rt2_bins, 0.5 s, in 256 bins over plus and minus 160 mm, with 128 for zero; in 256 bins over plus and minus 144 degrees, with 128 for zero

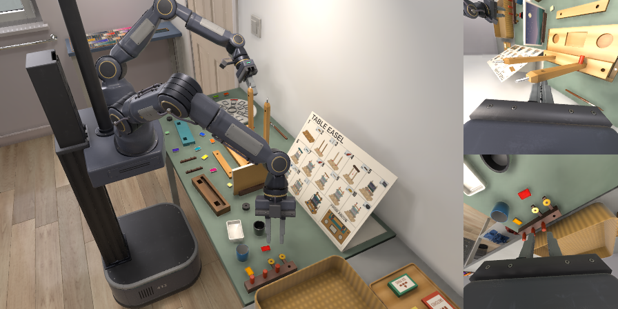R 324 -727 112, -22 -43 -88, 85 -52 5, 25. L 561 -137 242, 0 -76 -64, 0 64 -76, 2. Base. Camera -22 -1257 911, 31 73 -62, 91 -41 -4

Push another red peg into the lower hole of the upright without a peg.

0 123 108 123 127 131 129 197 128 128 128 128 128 128 241 128 128 128
